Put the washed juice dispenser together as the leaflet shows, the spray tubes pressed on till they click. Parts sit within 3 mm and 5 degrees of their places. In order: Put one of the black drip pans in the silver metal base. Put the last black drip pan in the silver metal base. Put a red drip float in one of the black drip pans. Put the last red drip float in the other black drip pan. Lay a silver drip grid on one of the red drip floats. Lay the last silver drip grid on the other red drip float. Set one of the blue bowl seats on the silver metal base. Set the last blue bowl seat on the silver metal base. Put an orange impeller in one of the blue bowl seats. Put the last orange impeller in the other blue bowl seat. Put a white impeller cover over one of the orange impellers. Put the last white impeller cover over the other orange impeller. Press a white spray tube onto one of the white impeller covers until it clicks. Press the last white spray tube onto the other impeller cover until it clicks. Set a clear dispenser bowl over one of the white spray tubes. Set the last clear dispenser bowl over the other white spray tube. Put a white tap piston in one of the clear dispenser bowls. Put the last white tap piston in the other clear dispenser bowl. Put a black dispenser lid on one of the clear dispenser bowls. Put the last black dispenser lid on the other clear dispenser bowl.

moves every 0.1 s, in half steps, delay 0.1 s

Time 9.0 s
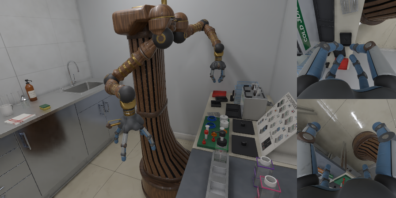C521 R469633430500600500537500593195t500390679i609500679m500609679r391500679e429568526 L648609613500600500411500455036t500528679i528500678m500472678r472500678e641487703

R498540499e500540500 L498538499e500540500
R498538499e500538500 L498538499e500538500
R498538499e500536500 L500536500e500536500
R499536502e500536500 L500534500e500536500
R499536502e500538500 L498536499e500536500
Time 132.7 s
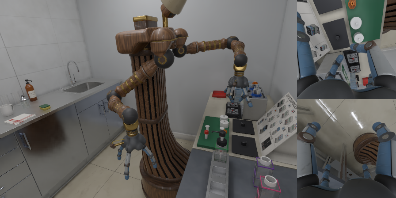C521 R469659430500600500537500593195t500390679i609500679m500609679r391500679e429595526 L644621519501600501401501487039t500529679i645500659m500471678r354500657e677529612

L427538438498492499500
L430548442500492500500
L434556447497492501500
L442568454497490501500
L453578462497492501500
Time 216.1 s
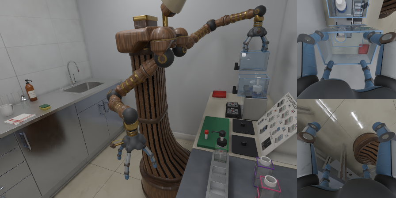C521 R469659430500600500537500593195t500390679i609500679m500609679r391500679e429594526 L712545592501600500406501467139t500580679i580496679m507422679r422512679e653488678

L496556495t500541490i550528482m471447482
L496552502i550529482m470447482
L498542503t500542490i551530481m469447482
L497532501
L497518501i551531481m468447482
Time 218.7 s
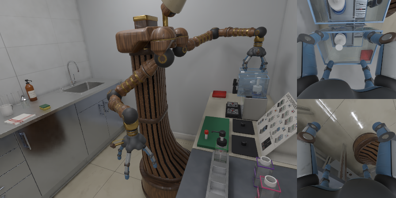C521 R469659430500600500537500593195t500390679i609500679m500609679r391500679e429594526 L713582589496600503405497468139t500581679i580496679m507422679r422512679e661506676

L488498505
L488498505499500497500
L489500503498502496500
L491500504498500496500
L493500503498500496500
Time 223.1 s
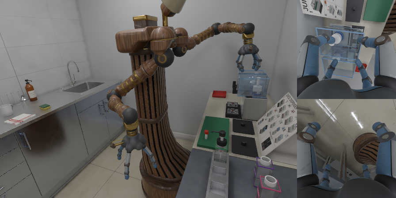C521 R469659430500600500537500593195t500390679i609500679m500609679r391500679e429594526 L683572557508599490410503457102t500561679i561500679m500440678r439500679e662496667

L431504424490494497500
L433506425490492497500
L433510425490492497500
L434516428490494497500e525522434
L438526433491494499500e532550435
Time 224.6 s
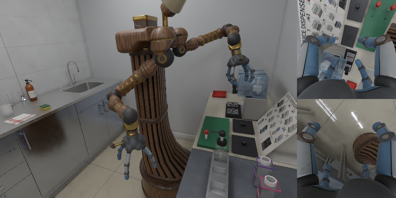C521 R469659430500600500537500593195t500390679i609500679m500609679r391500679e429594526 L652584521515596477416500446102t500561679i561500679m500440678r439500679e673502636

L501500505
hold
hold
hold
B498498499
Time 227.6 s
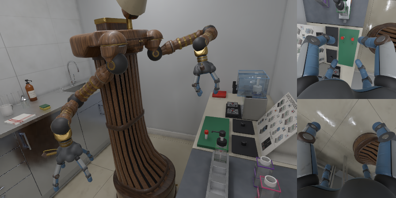C521 R388659418500600500549500587195t500390679i609500679m500609679r391500679e362594519 L582584483512596475409500459102t500561679i561500679m500440678r439500679e618502594

L499486502
L499488502
hold
hold
hold
hold
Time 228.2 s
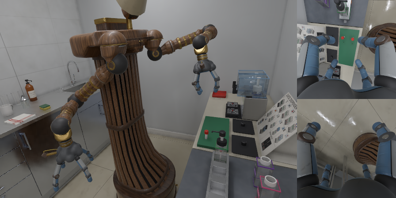C521 R388659418500600500549500587195t500390679i609500679m500609679r391500679e362594519 L582582483512596475409500459102t500561679i561500679m500440678r439500679e618501594

L498498503
L496498502
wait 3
Lt500502500i505500501m500497501r496500501
Lt500514503i520500502m500485503r478500503
Lt500531503i552500497m500468503r450500499
Lt500541500i570500484m500463501r434500488
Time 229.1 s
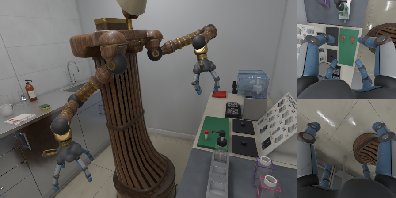C521 R388659418500600500549500587195t500390679i609500679m500609679r391500679e362594519 L582582483512596475409500459118t500569681i572500681m500431681r427500681e618501594

Lt500533497i563500477m500465497r444500481
Li532500484r469500485
Lt500508498i512500492r484500489
Li507500495r488500491
hold
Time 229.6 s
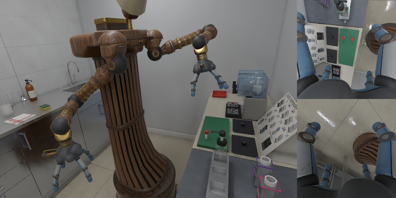C521 R388659418500600500549500587195t500390679i609500679m500609679r391500679e362594519 L582582483512596475409500459195t500608679i640500662m500391679r362500664e618501594

hold
L498502503t500491500m500506500
L498508503t500487500m500511500
L501514503t500488500m500512500
L501520503t500492500m500511500
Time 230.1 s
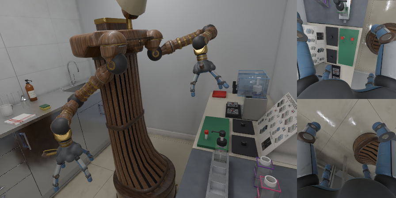C521 R388659418500600500549500587195t500390679i609500679m500609679r391500679e362594519 L582583483512596475409500459186t500602679i646500658m500397679r354500658e618501594

L501530503t500494500m500511500
L501538503m500511500
L501542503t500495500m500511500
L501546503t500493500m500511500
L499546502t500492500m500511500
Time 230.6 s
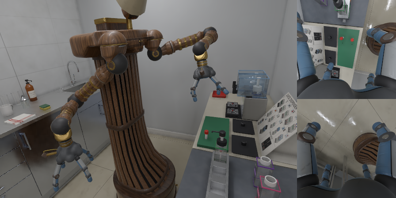C521 R388659418500600500549500587195t500390679i609500679m500609679r391500679e362594519 L582592483512596475409500459158t500591679i646500658m500414679r354500658e620506593

L499548502t500492500m500511500
L501548503t500492500m500512500
L501546503t500492500m500512500
L498546503t500492500m500512500
L500548504t500492500m500512500
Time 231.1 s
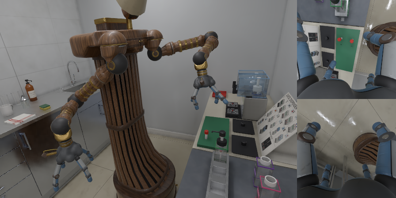C521 R388659418500600500549500587195t500390679i609500679m500609679r391500679e362594519 L583607483512596475409500459125t500578679i646500658m500433679r354500658e621516590

L501548503t500492500m500512500
L501546503t500490500m500512500
L499546502t500488500m500513500
L499546502t500488500m500513500
L501548503t500488500m500513500
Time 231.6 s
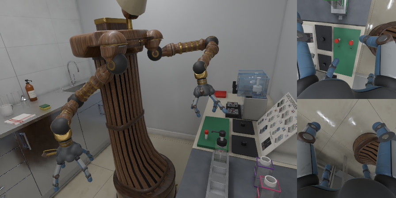C521 R388659418500600500549500587195t500390679i609500679m500609679r391500679e362594519 L583621483512596475409500459092t500562679i646500658m500451679r354500658e622525588

L501548503t500487500m500513500
L499546502t500487500m500512500
L498546503t500487500m500506500
L500542504t500487500m500505500
L500538504t500487500
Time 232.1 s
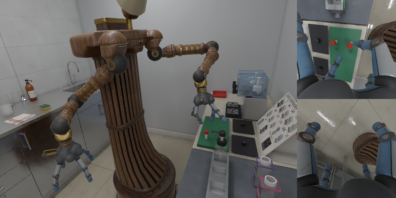C521 R388659418500600500549500587195t500390679i609500679m500609679r391500679e362594519 L583634483512596475409500459059t500544679i646500658m500466679r354500658e622532587

L499532502t500494497i498500502m500511495r502500501
L499528502t500498499i500500499m500501499r500500499
L499520502t500498500r499500499
L499516502i501500499
L499514502i505500496r499500500
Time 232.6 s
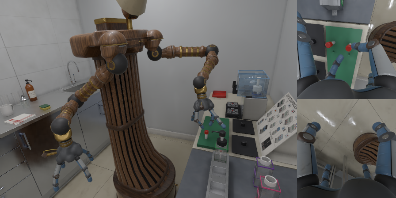C521 R388659418500600500549500587195t500390679i609500679m500609679r391500679e362594519 L583643483512596475409500459043t500534678i643500660m500471678r355500658e622538586

L498510503i505500496
L500506504i502500498
L501504503
Li500500499
L499500502
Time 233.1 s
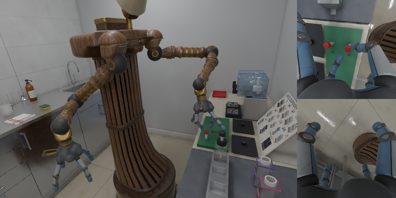C521 R388659418500600500549500587195t500390679i609500679m500609679r391500679e362594519 L583646483512596475409500459043t500531679i644500659m500469678r354500657e622541586

L499500502i504500496
hold
Li505500496
Li505500496
L499500502
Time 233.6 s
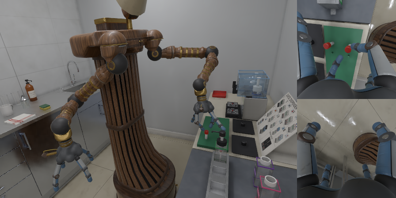C521 R388659418500600500549500587195t500390679i609500679m500609679r391500679e362594519 L583646483512596475409500459043t500531679i643500660m500469678r354500657e622541585

L499510502i501500499
L498520503
L498528503
L499532502t500498500i501500499m500502500
L499524502t500492500m500507500
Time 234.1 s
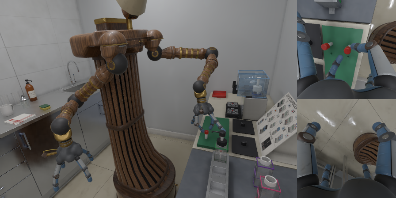C521 R388659418500600500549500587195t500390679i609500679m500609679r391500679e362594519 L583651483512596475409500459043t500531679i645500659m500469678r354500657e621545584

L501512503t500488500m500511500
L500506504t500488500m500511500
Lt500498499m500504499
Lt500494496i499500501m500511494r503500502
L499498502t500488493i495500504m500519489r507500506
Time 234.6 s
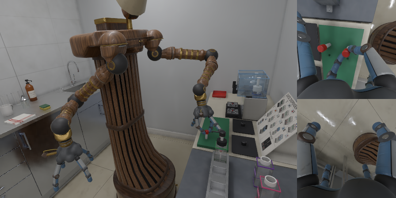C521 R388659418500600500549500587195t500390679i609500679m500609679r391500679e362594519 L583654483512596475409500459023t500520679i644500659m500478679r354500657e621546584

Lt500484491i492500507m500521487r507500506
Li491500507m500520489r508500506
Li492500506r508500506
Lt500486492i492500506r508500506
Li493500505r508500505
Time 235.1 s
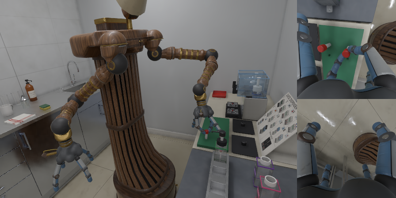C521 R388659418500600500549500587195t500390679i609500679m500609679r391500679e362594519 L583654483512596475409500459020t500519678i634500668m500480677r365500667e621546584

Lr508500505
L499496502i499500501r508500505
L499484502r508500505
L501470503
L500464504499498502500
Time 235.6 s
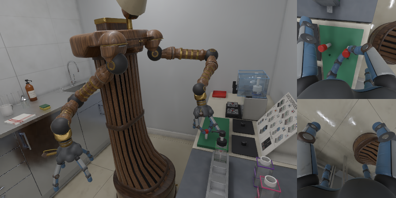C521 R388659418500600500549500587195t500390679i609500679m500609679r391500679e362594519 L583653483512596475409500459020t500519678i629500671m500480677r376500673e621545584

L501460505499496502500
L510444515500492500500
L521426527500490500500
L534422544500488500500
L545428557500486500500
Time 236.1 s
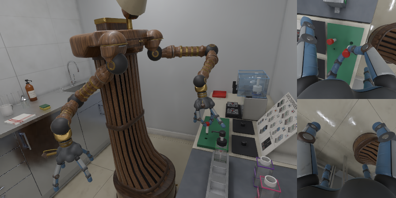C521 R388659418500600500549500587195t500390679i609500679m500609679r391500679e362594519 L585638486513596475411500454020t500519678i628500672m500480677r379500676e622536590

L552436566500486500500
L554444569500486500500
L558450571500486500500
L559454573502486501500
L559454573503486499500
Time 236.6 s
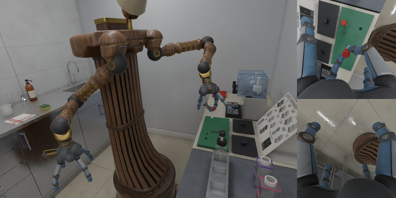C521 R388659418500600500549500587195t500390679i609500679m500609679r391500679e362594519 L602620506516596477419499441020t500519678i628500672m500480677r380500676e619519619

L558456574503486499500
L560458575500486500500
L560460575500486500500
L561458574500486500500
L561458574501486498500
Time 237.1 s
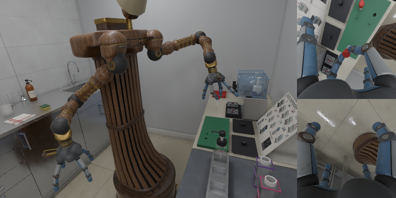C521 R388659419500600500549500587195t500390679i609500679m500609679r391500679e362594519 L619608526519596480428500431020t500519678i628500672m499480677r380500676e610509642

L559458573501486498500
L558458574502486501500
L558458574502486501500
L559458573501486498500
L559456573501486498500
